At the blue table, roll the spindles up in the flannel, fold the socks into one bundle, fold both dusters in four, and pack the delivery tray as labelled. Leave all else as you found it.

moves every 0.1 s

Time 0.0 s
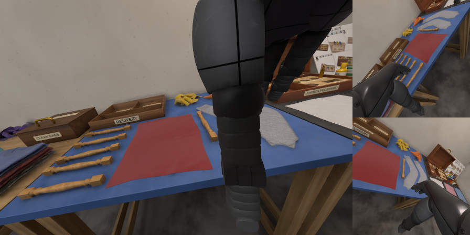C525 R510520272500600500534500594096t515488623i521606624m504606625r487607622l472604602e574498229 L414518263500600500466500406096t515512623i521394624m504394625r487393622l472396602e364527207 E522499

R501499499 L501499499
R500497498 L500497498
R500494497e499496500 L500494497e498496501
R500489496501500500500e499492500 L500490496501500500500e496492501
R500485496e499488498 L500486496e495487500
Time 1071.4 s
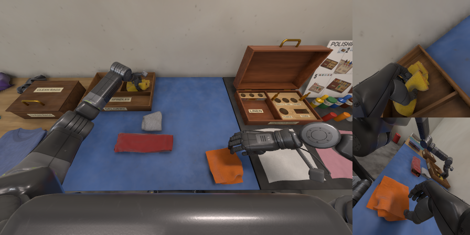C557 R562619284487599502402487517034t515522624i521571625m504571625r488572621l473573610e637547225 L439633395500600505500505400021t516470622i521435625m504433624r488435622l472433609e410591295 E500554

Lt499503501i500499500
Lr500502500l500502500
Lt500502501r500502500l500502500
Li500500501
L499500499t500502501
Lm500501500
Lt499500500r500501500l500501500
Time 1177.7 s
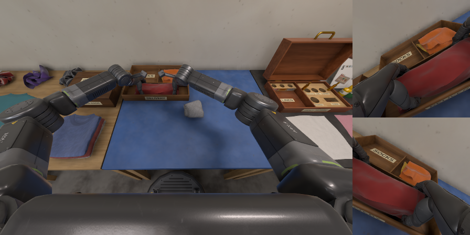C557 R496631384480598500501500600061t515509624i521586625m504583625r487587621l472589609e567581307 L450631383519598500500500400061t515490624i521414626m504416625r487413622l473416610e396574293 E500554

Rm500508500
Rt500492499m500509500 Lt501508500m500492500l499497499
Rm500510500 Lt501509500m500491500
Lm500490500l500499500
Rt500491499m500511500 Lt501508499
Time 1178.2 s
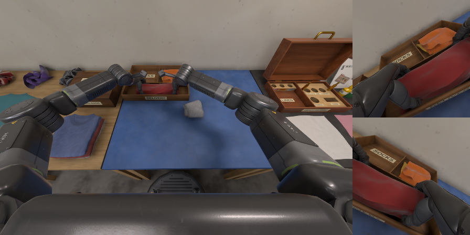C557 R496631384480598500501500600061t515509624i521586625m504583625r487587621l472589609e567580307 L450631384519598500500500400062t515492625i521414626m504416625r487413622l473413610e396574294 E500554

Lm500490499
Rt500490499m500512500 Lt501508499m500489499
hold
Rt500489499m500513500 Lm500488500
Lt500509499
R501498498500499500500t499488499m500513499 L501498499t500510499m500487500
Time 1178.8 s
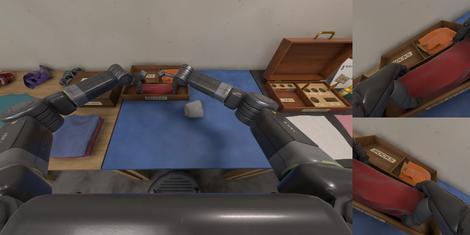C557 R496631384480598500501500600061t515509625i521586625m504584626r487587621l472589609e567580307 L450631384519598500500500400062t515491625i521414626m504416625r487413622l473411609e396574294 E500554

Rm500514499 L501498499500501500500m500487499
R501499499500499499500m501514499 L501499499
R501499499 L501499499t500511498
Rt500496499i500498500m500503500r500495500l500497500 Lm500486499
Rt500503500i500496500m500499500r500493500l500493500 Lt500512498
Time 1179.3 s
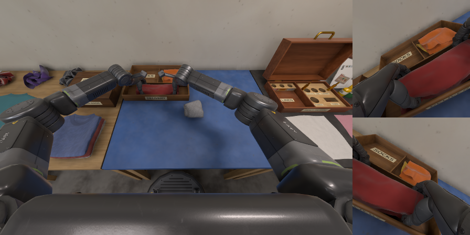C557 R496631384481598500500500600062t515509625i521586625m504585626r487587621l472589609e566581308 L450631384519598500500500400061t516490625i521414626m504416625r487413622l473411609e396574294 E500554

Rt500507500i500494500m500497500
Rt500506500m500496500r500495500l500495499 Lt500505500i500501500m500497500r500504500l500503500
Rt500504500i500496500r500496500 Lt500499500i500504500m500501499r500506500l500506500
Rt500500499i500499500m500498500 Lt500493500i500506500m500503499
R502499499t500499500 Lr500504500l500503500
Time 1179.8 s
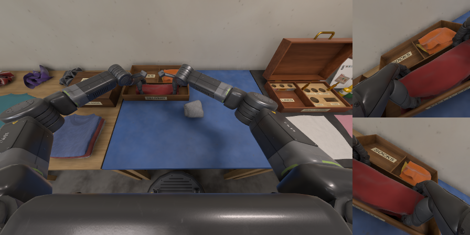C557 R496631384481598500500500600060t515508625i521584625m504583626r487579622l473580609e566580308 L450631384519598500500500400060t515491625i521416626m504416625r487417622l473417609e396574294 E500554

Rl500499500 Lt500493500m500504500r500505500l500503500
R502499498i500499500r500498500 Lt500495500i500502500m500503500
Lt500497500
Lt500501500i500499500m500501500
hold
Rt500505500i500497500m500497500 L501499499t500496500i500501500m500502500
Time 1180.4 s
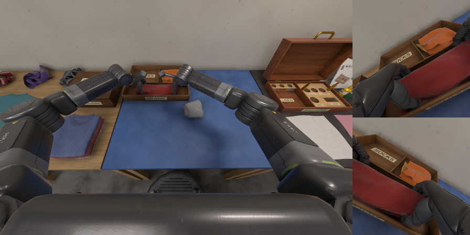C557 R496631384481598500500500600061t516507625i521583625m504583626r487578622l473579609e567580308 L450631384519598500499500400061t515493625i521417626m504418625r487419622l473420609e396574294 E500554

R501500500501500501500t500508499i500496499m500497499 L501500498500499500500t500491500i500504500m500503500
Lt500488499i500505499
Rt500505500i500498500 L500500499
Rt500501500i500499500m500498500r500499500l500499500 Lt500496500i499500500m500502500r501504499l500501500
Rt500502500r500498500 Lt500497500l500502500
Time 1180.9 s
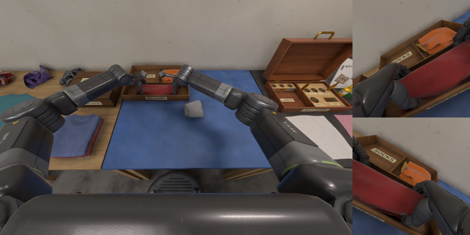C557 R496631384481598500500500600060t515507624i521583625m504582625r487577622l473579609e567581308 L450631384519598500500500400060t515492625i521418625m504418626r487419622l473420609e396574294 E500554

Lt500499500i500500501
Lr500504500
Li501500500
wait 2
R500499498499500500500 L501498498
R500498498
R500497498 L501497499
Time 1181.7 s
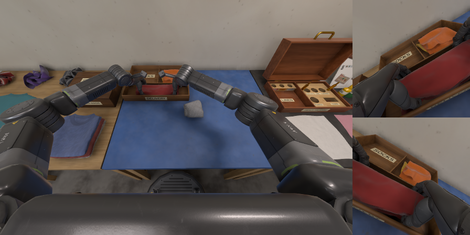C557 R496631384481598500500500600060t515507624i521582625m504582626r487576622l473578609e567581308 L449631384519598500500500400061t516494625i521418626m504419626r487420622l473422609e396574294 E500554

R500496499 L501496499
R501495499 L502495499
R501495499 L502494499
R501495499 L501494499
hold
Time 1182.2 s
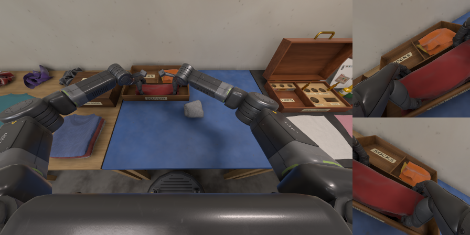C557 R496630384481598500500500600060t515507624i521582625m504582626r487576622l473578609e567580308 L450630384519598500500500400061t515494625i521418626m504419626r487421622l473422609e396574294 E500554

R500497499 L501497499
hold
R501498499
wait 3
R501497499500501500500t500502500m500499499r500501500l500501501 L501497499t500497500i500499500m500500499r500502500l500499500
R501496499t500501500i500502500m500502499r500506500l500505501 L501496500t500498500i500497500m500497500r500497500l500497500
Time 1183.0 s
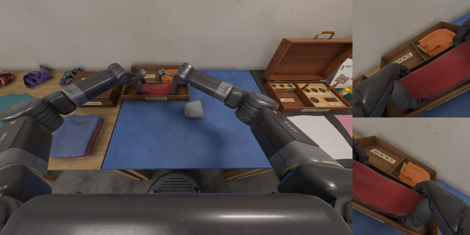C557 R496629384481598500500500600061t515507624i521582625m504582625r487576622l473579609e567580308 L450629384519598500500500400061t515494624i521417626m504419625r487421622l473421609e396573294 E500554

R501495499t500499500i500505500m500505500r500510500l500510500 L501495500t500499500i500495500m500494500r500493500l500491500
R501496498m500505500r500511500l500510499 L501495499t499500500m500493500r500492499l500490500
R501496499m500504500 Lt500501500i500497500r500493499
R501497499 L500497499r500497500l500497499
R501497499 L501496499
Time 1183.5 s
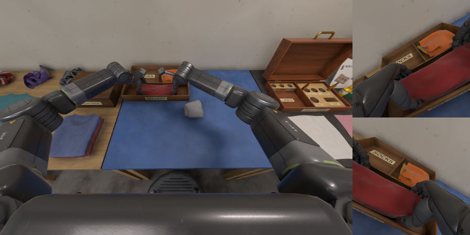C557 R496628384481598500500500600067t515506624i521587625m504588625r487588622l473590609e567579308 L450628384519598500500500400067t515494624i521412626m504412625r487411622l473412610e396573294 E500554

R501497499 L501496499
R501497499
L501498499
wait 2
R501498499t500498500i500502500m501502500r501502500 L501498499t500503500i500497500m500497500r500497500l499494498
R501497499t500495500i500505500m501504500r501505500l500503499 L501497499t500504500i500495500m500496500r500495500
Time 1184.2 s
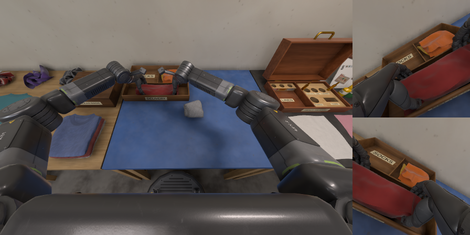C557 R496627384481598500500500600068t515505624i521588625m504588625r487589622l473590609e567579308 L450627384519598500500500400069t515495625i521412626m504411625r487411622l473413610e396573294 E500554

R501495499t500496500m500504500r500504500 L501495499l499494498
R501494499 L501494499l499495498
R501493499l500501500 L501493499
R501492499501499500500l500501500 L501492499
R501490499l500501500 L501490499500501501500
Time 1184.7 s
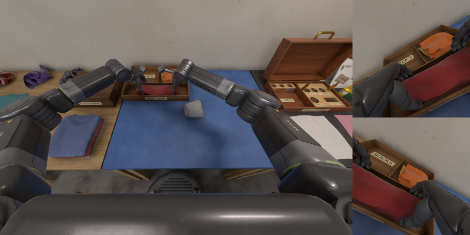C557 R496625384481598500500500600076t515502624i521592625m504592625r487592622l472593608e568578308 L450625384519598500500500400076t515498625i521408626m504408625r487407622l473409608e396572294 E500554

R501488499 L501489498
R501485499 L501486499
R501484499 L500484499
R501485499 L500484499
R501486499 L501485498
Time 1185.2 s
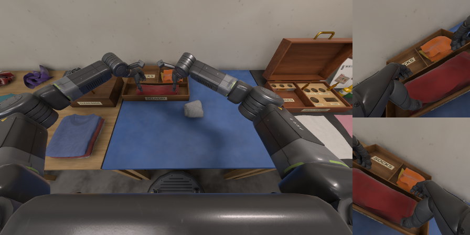C557 R496618384481598500499500600076t515501624i521592625m504592625r487592622l473594608e568575309 L450618384518598500499500400076t515498625i521408626m504408625r487407622l473409608e395569294 E500554

R505487498501498499500 L502486497501500501500
R510488496502496498500 L504487496502501502500
R517490494502494498500e518493499 L506488493501502502500
R523490493501494498500 L508489490501502502500
R528490493502494498500 L509489489501502502500
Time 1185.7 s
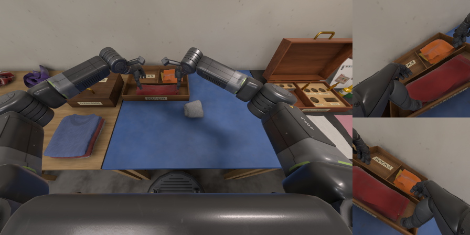C557 R503612382484599501492497600076t515501624i521592625m504592625r487592622l473594608e576572309 L451612381516599502497502400076t515498625i521408626m504408625r487407622l473409608e394567294 E500554

R531492492502494498500 L510490488501502502500e498493500
R532494491502494498500 L510492488501501503500
R531496492502494498500 L511494488501501503500
R530498493501493498500 L511496488501502502500
R529498493501492498500 L511496489501502502500
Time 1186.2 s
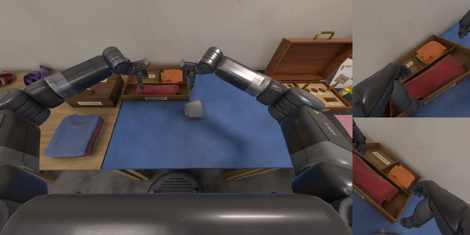C557 R517610379487599504482494598076t515501624i521592625m504592625r487592622l473594608e591572303 L456609376512599503495504400076t515498625i521408626m504408625r487407622l473409608e392565294 E500554

R528499493501491498500 L510497489
R529499493502490498500 L512497489501501502500
R530499493502491498500e524495486 L513497488501502502500
R530499493502491498500 L514498488
R531498493501491498500 L514498488500501502500
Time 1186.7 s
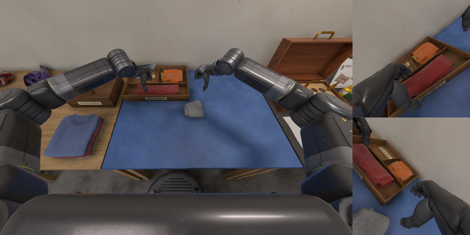C557 R534610376491599505464492593076t515501624i521592625m504592625r487592622l473594608e604570295 L462608370509600504492505400076t515498625i521408626m504408625r487407622l473409608e393565295 E500554

R531499493501491498500 L515498488500501502500
R532499494502491499500 L515498488501502502500
R530499494502491499500 L514499489
R519499495501494499500 L509499492500501501500
R506499497 L503499497
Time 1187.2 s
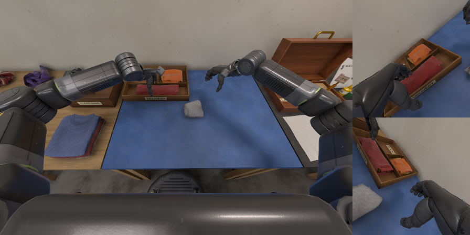C557 R549610373492600507450491586076t515501624i521592625m504592625r487592622l473594608e613569288 L469607365505600505490505401076t515498625i521408626m504408625r487407622l473409608e396565297 E500554

hold
hold
L499499499
hold
hold
R499499499 L498499499
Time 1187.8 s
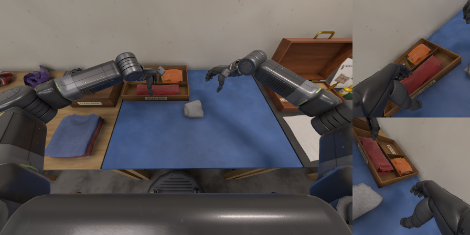C557 R549610373493600506450491586076t515501624i521592625m504592625r487592622l473594608e613569288 L469607365505600505489505401076t515498625i521408626m504408625r487407622l473409608e396565297 E500554

L498499499
hold
hold
R509497496 L510500494501500500500t500495500i500504500m500505500r500504500l499504501
R518496493500500499500 L521501489502499501500e511500508
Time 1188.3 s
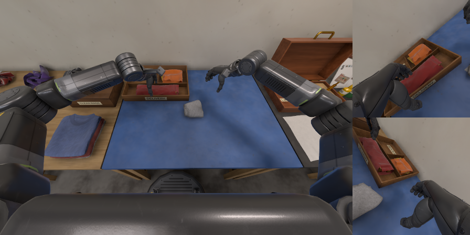C557 R550610372493600506450491586076t515501624i521592625m504592625r487592622l473594608e614569287 L471608364506600505490506401075t515498625i521408626m504409625r487407622l473410609e397565297 E500554

R523496492 L526501486m500505500r500504500
R523496491 L525500488501498501500t500496500i500504500m500504500r500504500
R522496490500500499500 L524503488501498500500i500504500r500504500
R521496490 L523503488501499500500t500501500i500499500m501500500r500504500
R521496490501501499500 L522503488501499501500t500496500i500501500m500502500
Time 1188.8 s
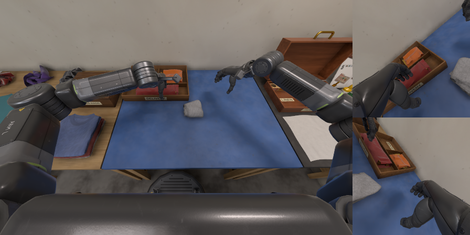C557 R562608368494600506450492586076t515501624i521592625m504592625r487592622l473594608e620567279 L484609358504600507492508401063t515492625i521414626m504415625r487414622l473417611e405567302 E500554

R520495489e512492485 L522503488502499501500t500499500i500502500m500501500l499495498
R519496488500500499500 L523504488t500496500i500502500l499497498
R519495488 L522504489501499500500t499500500l499495498
R519496487500500499500 L521504490501498500500i500501500l499497499e520504507
R519496487 L521504490501498501500t500501500e521502507
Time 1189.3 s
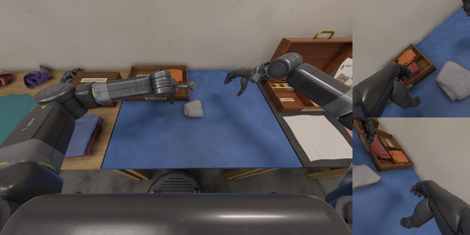C557 R573607362496600507450492586076t515501624i521592625m504592625r487592622l473594608e627564271 L496612353503599510494510401060t515490625i521415626m504416625r487415622l473416611e415570306 E500554

R518496486 L521504490502499501500e522503507
R517496486 L520505489502499501500e521504506
R517495485 L520505490
R517494484 L520505491501499500500
R517496483 L520507491501498500500
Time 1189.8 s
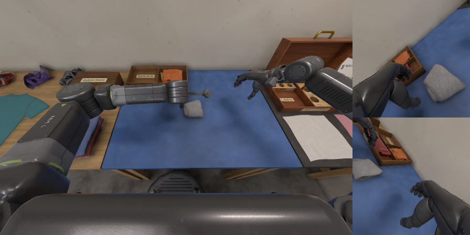C557 R583605355496600507450491586076t515501624i521592625m504592625r487592622l473594608e631560261 L507615348501599512496512401060t515490625i521416626m504416625r487415622l473417611e426572309 E500554

R517496483 L520507490501498501500
R516496482 L520507491502499501500
R516496481 L519507491
R516495480 L519508491501499500500
R515495479 L518509491501499501500e523503500
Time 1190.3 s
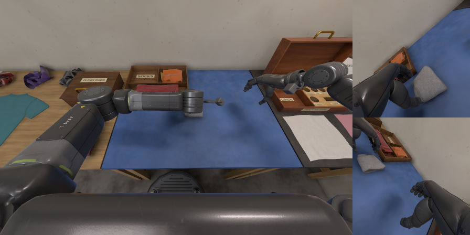C557 R593603346496600507450491586076t515501624i521592625m504592625r487592622l473594608e635556249 L518619344499599515499515401060t515490625i521416626m504416625r487415622l473417611e438576310 E500554

R515496479 L518509492502499501500
R514496480 L517507493502499500500
R508497487 L510505495
L503501498
hold
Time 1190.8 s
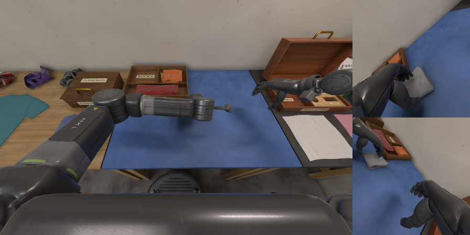C557 R598602338496600507450491586076t515501624i521592625m504592625r487592622l473594608e636552241 L525623342498599517500517401060t515490625i521416626m504416625r487415622l473417611e445578310 E500554

R499499500
hold
hold
L499503500
L499507500
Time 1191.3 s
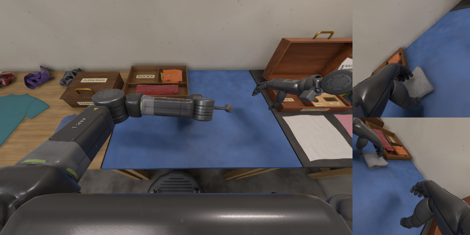C557 R598602338496600507450492586076t515501624i521592625m504592625r487592622l473594608e636552241 L525624342499599517500517401060t515490625i521416626m504416625r487415622l473417611e445578310 E500554

L499510500500499500500
L500510500
L500509500
L499508501500500500500
L499505500
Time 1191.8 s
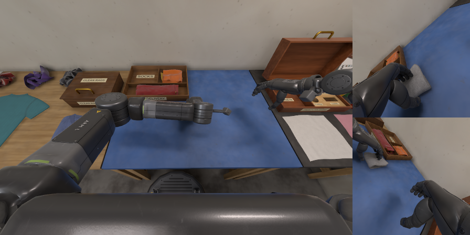C557 R598602338496600507450492586076t515501624i521592625m504592625r487592622l473594608e636552241 L525629342498599516501516401060t515490625i521416626m504416625r487415622l473417611e446581308 E500554

hold
hold
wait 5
L499501500
L499503500
L499505499
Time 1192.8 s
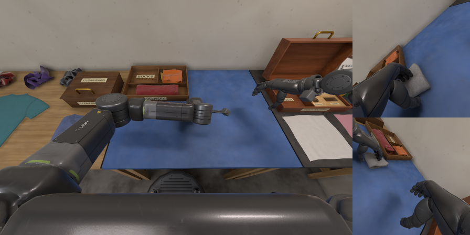C557 R598602338496600507450492586076t515501624i521592625m504592625r487592622l473594608e636552241 L525631342498599516501516401060t515490625i521416626m504416625r487415622l473417611e446582308 E500554

L499505499
L499504500
L499504500
L499505499e502499501
L499505499
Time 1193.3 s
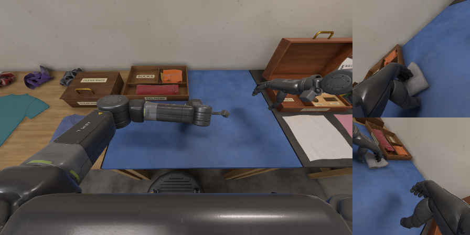C557 R598602338496600507450492586076t515501624i521592625m504592625r487592622l473594608e636552241 L525633342498599517501517401060t515490625i521416626m504416625r487415622l473417611e447583308 E500554

L499497500e501501499
hold
Lm500499501
hold
Li499499499
hold
L499500499
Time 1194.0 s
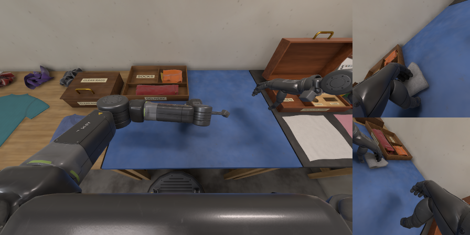C557 R598602338496600507450492586076t515501624i521592625m504592625r487592622l473594608e636552241 L525633343498599516501516401060t515490625i521416625m504415626r487415622l473417611e446583308 E500554

L498501499502500500500
L498502499504501500500
L499503499504501500500m500500499
L499502499503500500500i500501501
hold
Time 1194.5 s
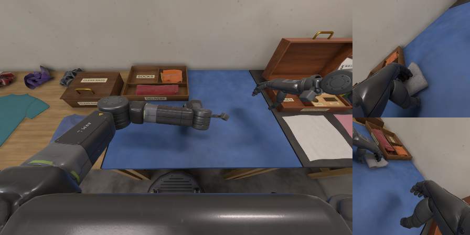C557 R598602338496600507450492586076t515501624i521592625m504592625r487592622l473594608e636552241 L525634342498598522500522402061t515491625i520415625m504415625r487415622l473417611e446584307 E500554

Li501501501
hold
Lm500501501
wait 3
L499501499500500499500t500499500i500501500m500502500r500502500l499494498
L499502500501500499500t500496500i500504500m500505500r500505500l499498498
L499502501502500500500m500505500
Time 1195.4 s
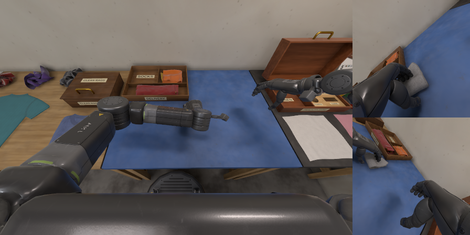C557 R598602338496600507450492586076t515501624i521592625m504592625r487592622l473594608e636552241 L525633343499597523500523403059t515490624i521417626m504417625r487417622l473414610e446584307 E500554

L499502502502500500500t500495500i500504500m500505500r500505500l500500499
L499502503502499500500t500495500i500505500m500505500r500505500l500503500
L499502503503499500500i500505500m500505500r500505500l500505500
L499502503503500500500t500496500i500505500m500505500r500506500
L499503503504500500500t500496500i500506500m500505500r500506500l500504500
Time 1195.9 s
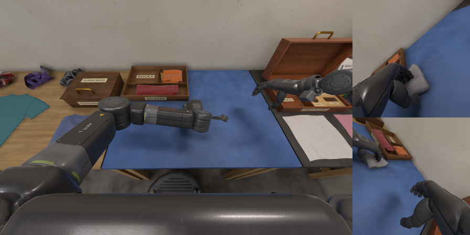C557 R598602338496600507450492586076t515501624i521592625m504592625r487592622l473594608e636553241 L525633344499596527500527404048t515486624i521423626m504423626r487424622l473419609e447584307 E500554

L499503503504500500500t500496500i500506500m500505500r500506500l500505500
L499503503504500500500t500496500i500507500m500505500r500506500l500505500
L498503503505500500500t501496500i500507500m500505500r500506499l500504500
L498503503506500500500t501495500i500507500m500505500r500506499l500505500
L499504503507500500500i500508499m500505500r500506500l500505500
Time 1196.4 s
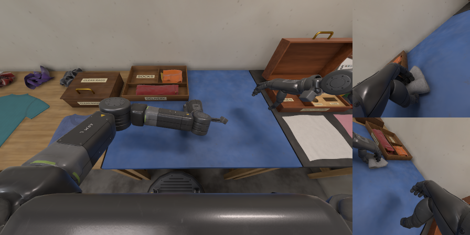C557 R598602338496600507450492586076t515501624i521592625m504592625r487592622l473594608e636553241 L525633346499594535500535406036t515481624i521431626m504430626r487433622l473426609e447585307 E500554

L499504503507500500500t500496500i500508499m500506500r500505500l500505500
L498504503508500500500t500496500i500508499m500506500r500505500l500505500
L498504504510500500500m500506500r500506500l500505500e506502499
L499504503510500501500t500497501i500506500m500506500r500506500l500505500
L499504503510499501500t500497501i500507500m500506500r500506500l500505500
